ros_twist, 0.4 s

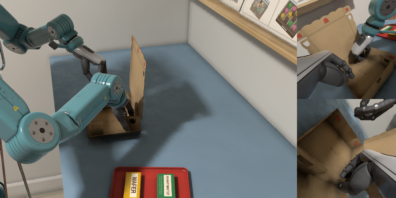R 504 -72 815, 26 -10 -96, 37 93 0, 10, tips 14 24 124, 20 47 122, 4 50 124. L 422 53 905, -5 -27 -96, -94 33 -4, 0, tips 15 -56 118, 24 -44 121, 3 -50 124. Base. Camera 291 -1071 1475, 24 84 -48, 96 -27 0

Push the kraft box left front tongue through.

right_twist: {linear: {x: 0.000, y: 0.000, z: 0.000}, angular: {x: 0.00, y: 0.00, z: 0.00}}
right_gripper: {position: 0.008}
right_thumb: {thumb_x: 0.000, thumb_y: 0.000, thumb_z: 0.000}
right_index: {index_x: 0.000, index_y: 0.000, index_z: 0.000}
right_middle: {middle_x: 0.000, middle_y: 0.000, middle_z: 0.000}
left_twist: {linear: {x: 0.032, y: -0.022, z: 0.000}, angular: {x: 0.43, y: -0.21, z: -0.84}}
left_gripper: {position: 0.000}
left_thumb: {thumb_x: -0.009, thumb_y: 0.055, thumb_z: 0.025}
left_index: {index_x: 0.005, index_y: -0.036, index_z: 0.018}
left_middle: {middle_x: -0.001, middle_y: -0.017, middle_z: 0.011}
cmd_vel: {linear: {x: 0.000, y: 0.000}, angular: {z: 0.000}}
